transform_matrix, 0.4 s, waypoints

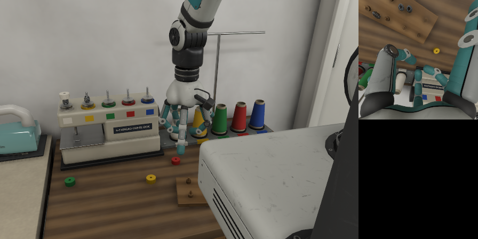R 490 131 157, 0 0 -100, 64 77 0, 24, tips 0 -20 132, 113 -36 129, 11 16 133, -11 16 133, -112 -36 130. Base. Camera -156 340 524, 86 -26 -44, -28 -96 2
matrix: -0.772 0.636 0.000 0.490 0.636 0.772 0.000 0.131 0.000 0.001 -1.000 0.157; gripper: 0.024; thumb: 0.000 -0.020 0.132; index: 0.113 -0.036 0.129; middle: 0.011 0.016 0.133; ring: -0.011 0.016 0.133; little: -0.112 -0.036 0.130
base: 0.000 0.000 0.000

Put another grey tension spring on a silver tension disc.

matrix: -0.458 0.889 0.002 0.390 0.889 0.458 -0.001 0.077 -0.002 0.001 -1.000 0.065; thumb: 0.000 -0.020 0.133; little: -0.113 -0.037 0.129
